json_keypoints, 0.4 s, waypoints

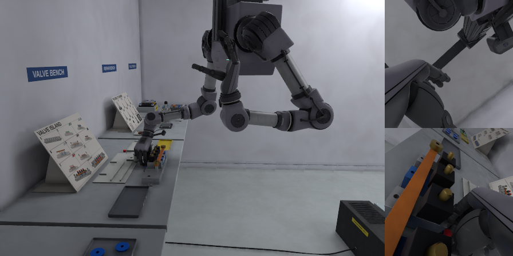R 381 -293 16, 0 0 -100, 54 84 0, 10, tips 14 33 124, 21 57 125, 5 58 125, -11 40 61, -27 37 55. L 244 277 573, 76 -17 62, 61 -13 -78, 96, tips 15 12 123, 26 -105 124, 5 -106 125, -16 -106 122, -40 -102 103. Base. Camera 519 1078 545, -27 -93 -24, -96 27 1
{"right": {"points": [381.0, -293.3, 135.8, 372.9, -305.7, 15.8, 389.0, -280.5, 15.8], "thumb": [14.5, 32.5, 124.4], "index": [21.3, 57.0, 125.2], "middle": [5.0, 57.9, 125.0], "ring": [-11.4, 40.0, 60.5], "little": [-27.1, 37.5, 54.7]}, "left": {"points": [152.6, 298.3, 498.5, 279.4, 269.6, 527.8, 208.9, 285.1, 618.6], "thumb": [15.0, 12.0, 123.1], "index": [25.9, -105.5, 124.4], "middle": [5.0, -106.2, 125.3], "ring": [-16.1, -106.3, 121.7], "little": [-39.7, -102.1, 103.2]}, "base": [0.0, 0.0, 0.000]}

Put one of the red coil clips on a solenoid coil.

{"right": {"points": [381.6, -292.6, 159.7, 376.2, -300.9, 39.7, 386.9, -284.0, 39.7], "thumb": [16.5, 46.5, 120.4], "index": [20.4, 49.7, 122.7], "middle": [5.0, 51.4, 122.3], "ring": [-11.4, 41.0, 56.9], "little": [-27.1, 38.5, 52.1]}, "left": {"points": [152.0, 298.4, 499.3, 279.1, 269.7, 527.5, 209.3, 285.0, 618.9], "thumb": [15.0, 11.9, 123.1], "index": [25.9, -105.4, 124.4]}, "base": [-0.4, 0.2, 0.000]}
